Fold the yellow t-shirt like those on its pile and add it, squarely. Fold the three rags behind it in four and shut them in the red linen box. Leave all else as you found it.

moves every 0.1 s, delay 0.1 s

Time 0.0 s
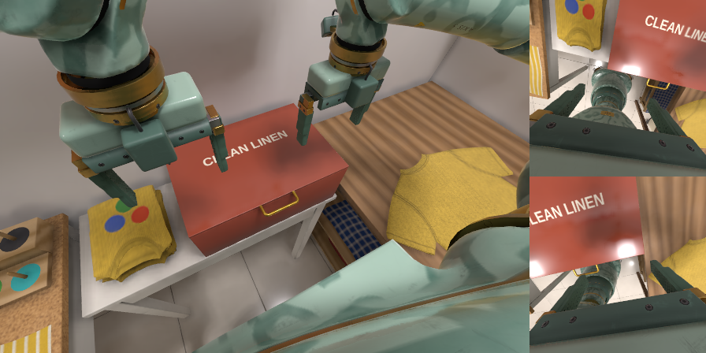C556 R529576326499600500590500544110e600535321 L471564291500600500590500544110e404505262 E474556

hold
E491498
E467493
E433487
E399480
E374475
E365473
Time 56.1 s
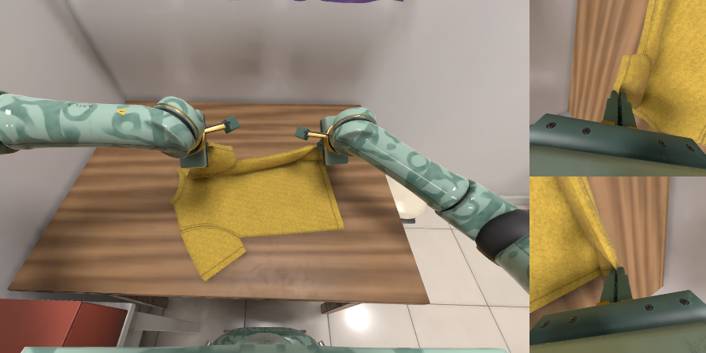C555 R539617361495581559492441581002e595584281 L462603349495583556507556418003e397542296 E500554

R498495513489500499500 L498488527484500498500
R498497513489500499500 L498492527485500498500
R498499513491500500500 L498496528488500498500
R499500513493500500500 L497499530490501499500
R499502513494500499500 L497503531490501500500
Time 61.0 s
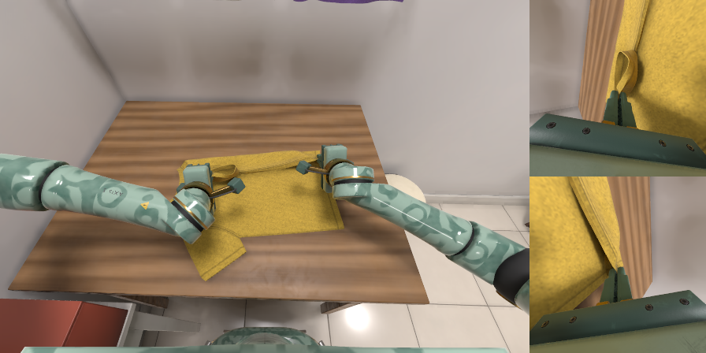C555 R539624355493557582495418557002e601593266 L463620335493558581505582443003e399563292 E500554

R501503492501500500500 L500509487
R501503492 L500508488
R501503492 L500509487
R501503492 L501509488
R501501495 L501505492
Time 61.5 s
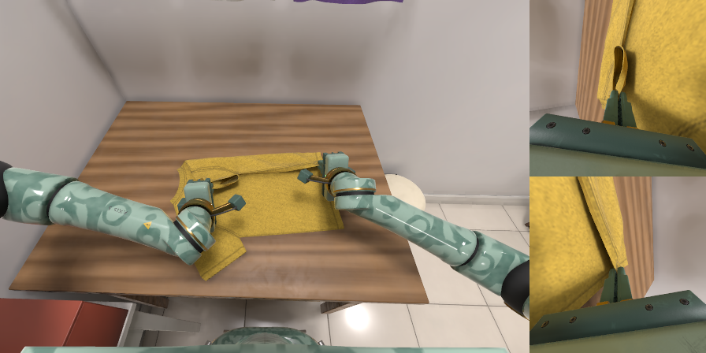C555 R540626351493557582495418557002e602593264 L463625329493557582505582443003e400567291 E500554

hold
hold
hold
hold
R500498497500500500528 L500498497500500500527
R500496494 L500496495
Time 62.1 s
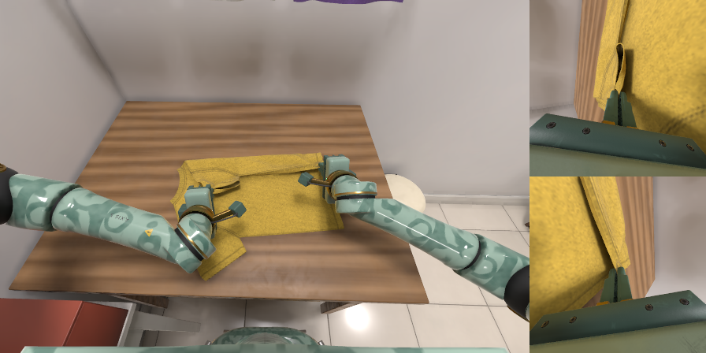C555 R540626349493557582495418557008e603594262 L464626327493557582505582443006e400568290 E500554

R501495493499500500500 L500495493499500500500
R501496493498500499500 L500496493498500500500
R501497493 L501497493498500500500
R501497492498500500500 L501497493498500500500
R501497492497500500500 L501497492498500500500
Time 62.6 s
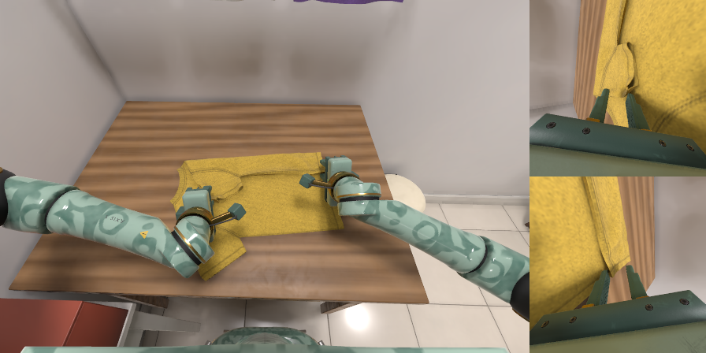C555 R540624346493559580495419559030e604593261 L464624324494559580505581441030e399569290 E500554

R500497492 L500497492498500500500
R500497492498500500500 L500498493498500500500
R500497493498500500500 L500498493498500500500e500499502
R500498496
hold
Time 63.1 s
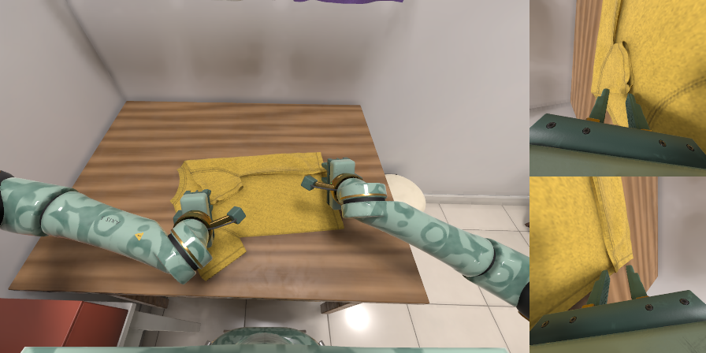C555 R540623342493562578495421562030e605593261 L464623320494562578505579439030e399569289 E500554

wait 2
L501500499
hold
R500497496496500500506 L500497496496500499506
R501492490490500499500 L501492490490500499500
R501488486486500499500 L502488484486500499500
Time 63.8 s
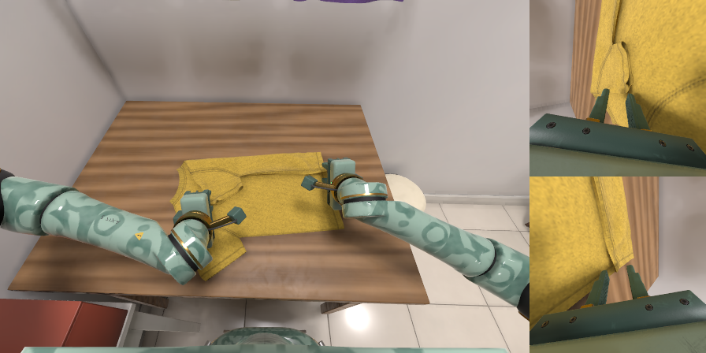C555 R541622341493565576495424565036e605592261 L464622319494565576506576435036e398567290 E500554

R501489483485500499500 L502488482485500499500
R501490483484500498500 L502491481485500499500
R501492482484500498500 L502493480485500498500
R501494482484500498500 L503494479484500498500
R502496481484500498500e499491512 L503497478484500499500
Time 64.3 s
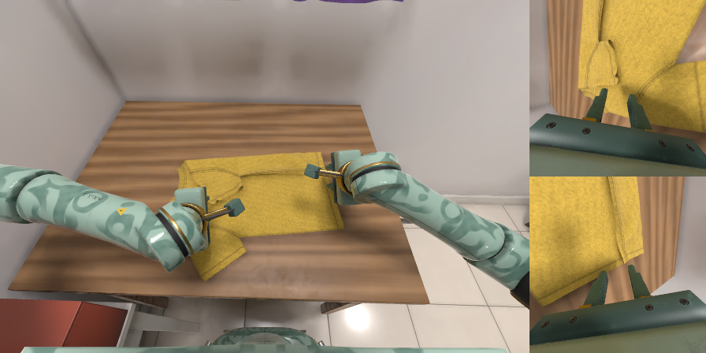C555 R541617332495583556493444582036e604590267 L465617309496583556507556417036e396562291 E500554

R502498480484500499500 L503499478485500499500
R503501480484500499500 L503501477485500499500
R503503480484500498500 L503502476484500499500
R503504480484500498500 L503503476484500499500
R503505478484500498500 L504504475484500498500
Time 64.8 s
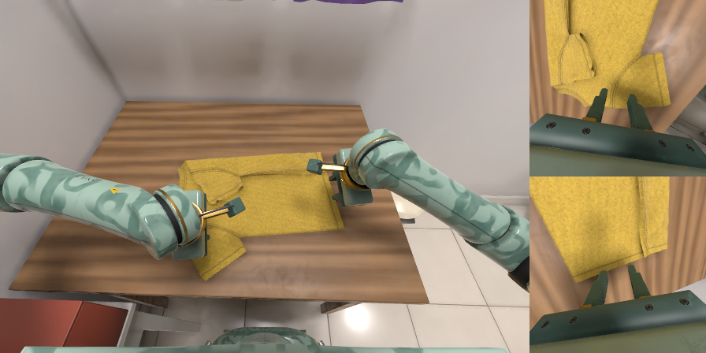C555 R542618323497595531491469595036e604585272 L467618297497595530508531405036e397559292 E500554

R504505477484501499500 L504505473484500498500
R504506477484501499500 L504507472485500499500
R504509477484500498500 L504509472485500499500
R503508482487500499500 L503508478488500499500
L501503488493500499500
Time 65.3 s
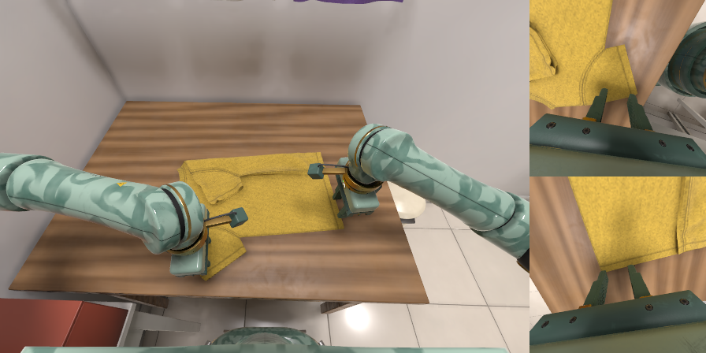C555 R544622311500600504491496600036e606581274 L469622284500600504508504400036e397562292 E500554

R500500498498500500500
hold
hold
R500500499 L500500500
hold
R500501499 L500501500
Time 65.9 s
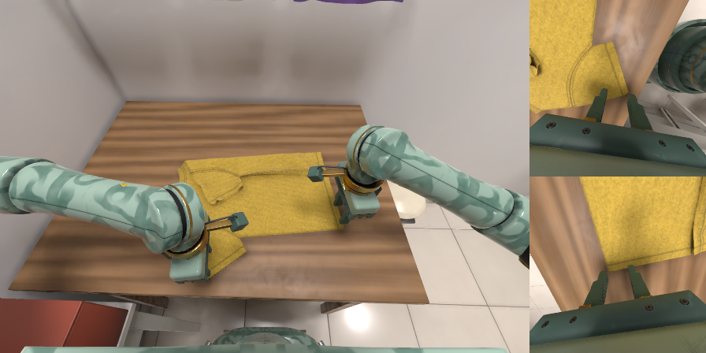C555 R544622310500600500491500600036e606581275 L469622282500600500508500400036e397562291 E500554

hold
R500500499
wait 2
R500504500 L498504499
R501509500 L495509500
R501512499e497511493 L494512500
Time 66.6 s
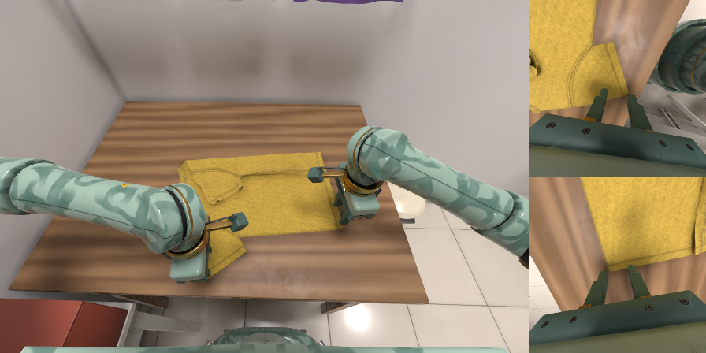C555 R544624310500600500491500600036e606582274 L468623282500600500508500400036e396563290 E500554

R501512499e497511492 L496512500
R501512500 L498512500
R500512499 L499512500
R500513499 L499513499
R500512499 L499512500
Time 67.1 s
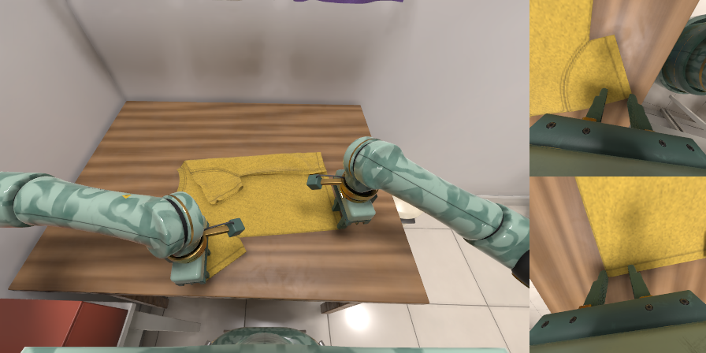C555 R545629310500600500492500600036e604586271 L467629282500600500508500400036e395566288 E500554

R500507500 L500507500
hold
hold
R500502499
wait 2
L500499500
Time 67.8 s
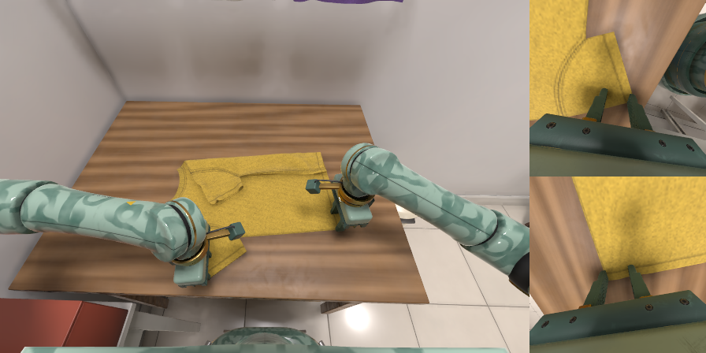C555 R545632310500600501492499600036e604588269 L467632282500600500508500400036e395569287 E500554

hold
L500499500
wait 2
R500502499499500500497 L500500500500500500497
L500501500
hold
R500501499499500500497 L500500500500500500508
hold
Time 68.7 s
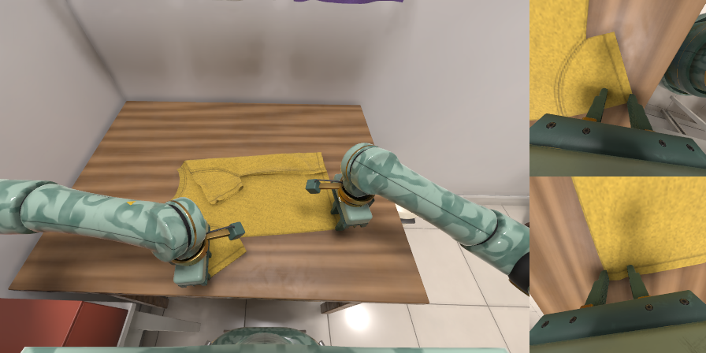C555 R545632310500600501492499600034e604588269 L467633282500600500508500400036e395569287 E500554

R500502499499500500497 L500500500500500500497
hold
R500502499500500500497 L500500500500500500497
hold
R501501499499500500497 L500499500500500500497
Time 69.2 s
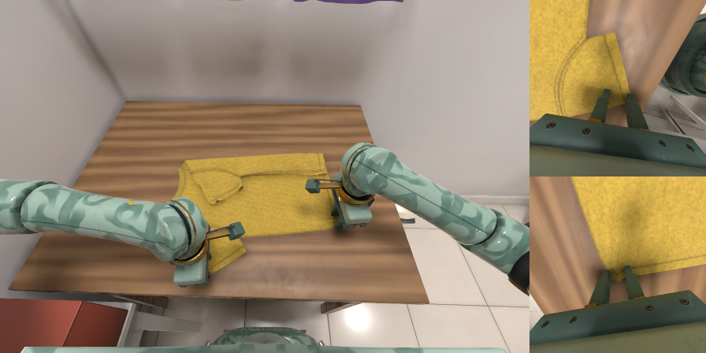C555 R545632310500600501492499600025e604588269 L467633283500600500508500400028e394569287 E500554

hold
R500502499499500500497 L501500499500500500497
L501500499
R500502499500500500497 L500500500500500500497
hold
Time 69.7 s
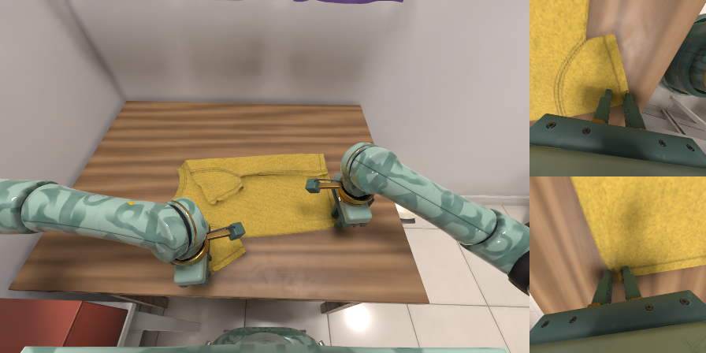C555 R545632310500600501492499600017e604588270 L467633282500600500508500400019e395569287 E500554

R501502499499500500497 L500500500500500500497
hold
R501502499499500500497 L500500500500500500497
hold
R500501499500500500495 L500499500500500500494
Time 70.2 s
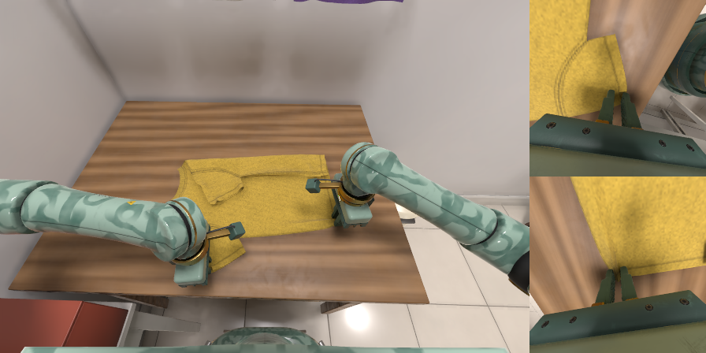C555 R545632310500600500491500600012e604588270 L467633283500600500508500400013e395569287 E500554

L500498499
R501501499500500500497 L500498499500500500497
hold
hold
hold
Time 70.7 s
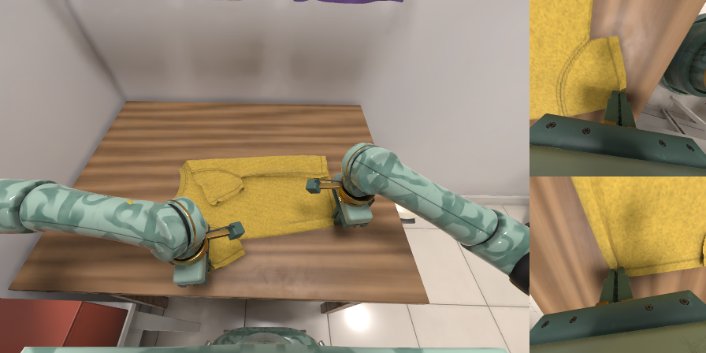C555 R545632310500600501491499600004e604588269 L467632282500600500508500400002e394568287 E500554

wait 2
R500498500 L500492501
R500495500 L500484503
R500492501 L500481504
R500492501499500500500 L500482505
R500493501498500499500 L499482506498500500500
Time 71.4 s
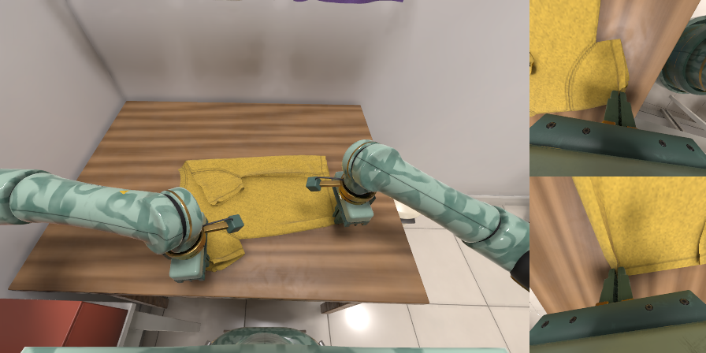C555 R545630310500600500491500600004e604586271 L467625284501600500509500400002e394563289 E500554

R500493501496500499500 L499482506497500500500
R500493501495500500500 L500483507496500500500
R500493502495500500500 L500484509495500500500
R500494502496500500500 L500484510495500500500
R500495502496500499500 L499485510495500500500
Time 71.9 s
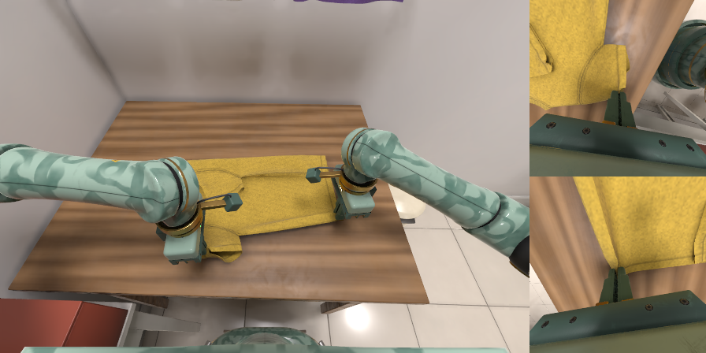C555 R545627311501600493491507599004e604583275 L467617288501600493509493401002e394557291 E500554

R500496501497500500500 L499491507
L500497502
hold
hold
hold
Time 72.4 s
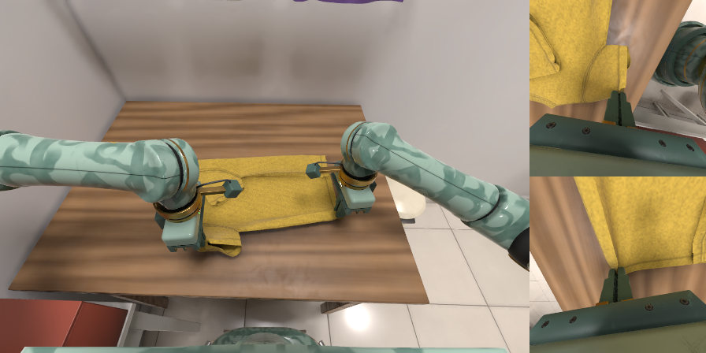C555 R545626312501600490491510599004e603581277 L466614290501600490509490401002e394554292 E500554

hold
hold
L499500499
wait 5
R499497502497500499500 L500492507497500499500
R499494504494500499500 L499484514494500499500
R499493506493500499500 L499482517493500499500
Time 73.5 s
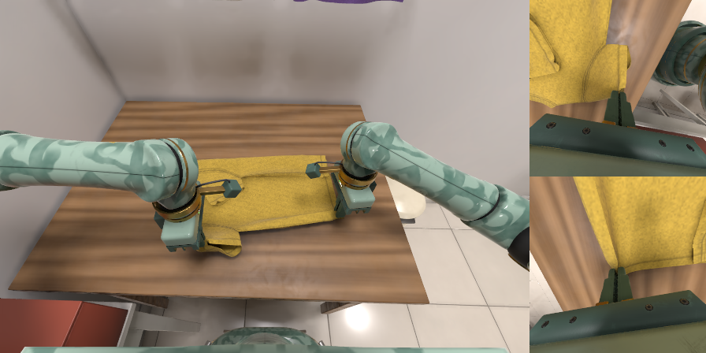C555 R545625312501599489491511599004e603581278 L466613291501599489509489401002e393553292 E500554

R499493506493500500500 L499483518493500499500
R499494506493500500500 L499485518493500499500
R500496506492500499500 L499488519493500499500
R500497506492500499500 L499491520492500500500
R500497506492500499500 L499492521492500500500
